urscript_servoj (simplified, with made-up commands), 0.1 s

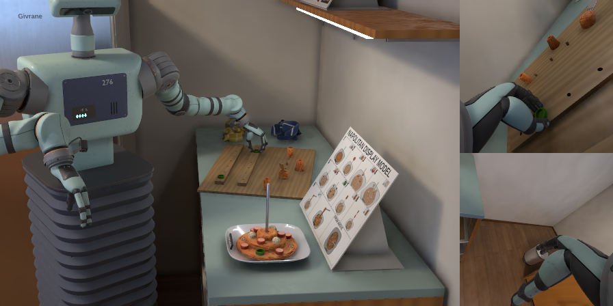R joints 49 67 -47 135 77 -103 105, 419 -203 216, 0 0 -100, 100 0 0, 81, tips 13 -10 103, 18 89 104, 3 90 105. L joints -42 35 71 52 102 -66 -37, -141 759 34, 0 0 -100, -65 -76 0, 22, tips 13 -23 105, 18 -55 105, 3 -58 106. Torso joints 306. Base. Camera 1555 -618 752, -76 56 -32, 59 81 0
right: servoj([0.8569, 1.1667, -0.8123, 2.3480, 1.3354, -1.8024, 1.8321])
right: rq_move(0)
right: set_thumb([0.013, -0.010, 0.103])
right: set_index([0.018, 0.089, 0.104])
right: set_middle([0.003, 0.090, 0.105])
left: servoj([-0.7263, 0.6065, 1.2460, 0.9061, 1.7850, -1.1580, -0.6521])
left: rq_move(187)
left: set_thumb([0.013, -0.023, 0.105])
left: set_index([0.018, -0.055, 0.105])
left: set_middle([0.003, -0.058, 0.106])
set_torso([0.306])
set_base([0.000, 0.000, 0.0000])

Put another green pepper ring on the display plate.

left: servoj([-0.7261, 0.6064, 1.2459, 0.9048, 1.7848, -1.1584, -0.6526])
left: rq_move(197)
left: set_thumb([0.013, -0.022, 0.105])
left: set_index([0.018, -0.049, 0.105])
left: set_middle([0.003, -0.058, 0.105])
set_base([0.000, 0.000, -0.0004])
